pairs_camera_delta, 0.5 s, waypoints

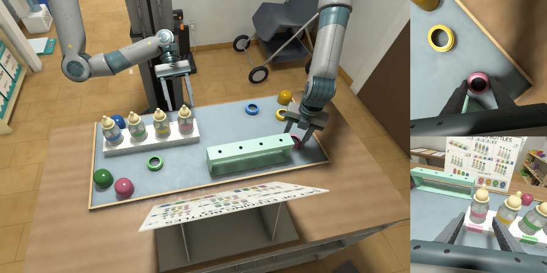R -89 -114 900, 24 97 -6, -96 23 -17, 73. L 337 16 912, 0 59 81, 91 33 -24, 56. Base. Camera 764, 1 -59 -80

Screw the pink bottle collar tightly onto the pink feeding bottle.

L: position x=-8 y=-68 z=-91 rotation rx=-0.3 ry=-1.7 rz=-1.7 grip=-10 | base forward=+0 left=+0 turn_left=+0.0
